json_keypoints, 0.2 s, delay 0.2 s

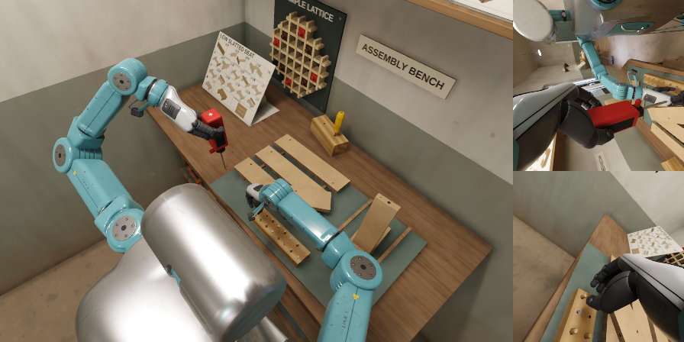R 419 220 100, 0 0 -100, 32 95 0, 17, tips 15 31 124, 24 63 126, 6 63 125. L 358 309 452, 76 -21 -61, 27 96 0, 36, tips 17 -21 124, 23 -72 126, 7 -72 125. Base. Camera 22 -173 959, 46 45 -77, 70 -72 0
{"right": {"points": [419.8, 220.2, 219.9, 413.5, 202.4, 100.0, 425.1, 237.4, 99.9], "thumb": [15.4, 31.0, 124.4], "index": [23.6, 62.8, 125.5], "middle": [6.4, 62.9, 125.4]}, "left": {"points": [266.8, 334.4, 525.1, 365.7, 335.9, 451.7, 350.9, 282.4, 451.7], "thumb": [16.5, -21.4, 123.8], "index": [23.4, -72.2, 125.7], "middle": [6.5, -71.5, 125.1]}, "base": [0.0, 0.0, 0.000]}

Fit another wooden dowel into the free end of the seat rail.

{"right": {"points": [419.7, 220.0, 213.5, 413.7, 202.6, 93.5, 425.3, 237.6, 93.5], "thumb": [15.4, 30.8, 124.4], "index": [23.6, 62.3, 125.6], "middle": [6.3, 62.7, 125.9]}, "left": {"points": [266.1, 334.1, 526.1, 363.2, 328.1, 452.9, 352.4, 289.2, 452.8], "thumb": [19.6, -57.0, 111.1], "index": [21.4, -51.9, 119.9], "middle": [5.6, -52.9, 117.9]}, "base": [0.0, 0.2, 0.000]}
